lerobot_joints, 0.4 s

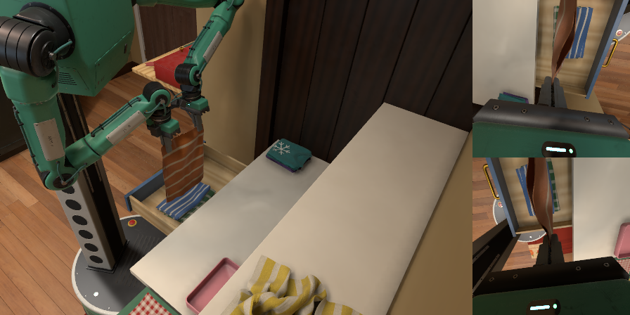R joints -11 -1 -48 124 -14 -115 -24, 267 1 1033, 7 -3 -100, 91 -41 7, 3. L joints 77 38 -126 132 39 -65 -11, 341 142 1035, 15 -8 -98, -84 51 -17, 3. Torso joints 925. Base. Camera 649 -884 1812, -12 75 -66, 98 18 3
{"right_j1.pos": -11.1, "right_j2.pos": -0.9, "right_j3.pos": -48.4, "right_j4.pos": 124.2, "right_j5.pos": -14.3, "right_j6.pos": -115.1, "right_j7.pos": -24.4, "right_grip.pos": 2, "left_j1.pos": 76.8, "left_j2.pos": 38.1, "left_j3.pos": -126.3, "left_j4.pos": 131.6, "left_j5.pos": 38.9, "left_j6.pos": -65.0, "left_j7.pos": -10.9, "left_grip.pos": 2, "t1.pos": 924.9, "forward.pos": 0.0, "left.pos": 0.0, "turn_left.pos": 0.0}

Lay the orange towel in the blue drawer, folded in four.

{"right_j1.pos": -16.2, "right_j2.pos": -1.5, "right_j3.pos": -51.5, "right_j4.pos": 124.3, "right_j5.pos": -15.8, "right_j6.pos": -114.0, "right_j7.pos": -22.1, "right_grip.pos": 0, "left_j1.pos": 73.9, "left_j2.pos": 39.1, "left_j3.pos": -127.1, "left_j4.pos": 133.9, "left_j5.pos": 41.9, "left_j6.pos": -68.4, "left_j7.pos": -11.7, "left_grip.pos": 0, "t1.pos": 924.1, "forward.pos": 0.1, "left.pos": 0.0, "turn_left.pos": 0.0}
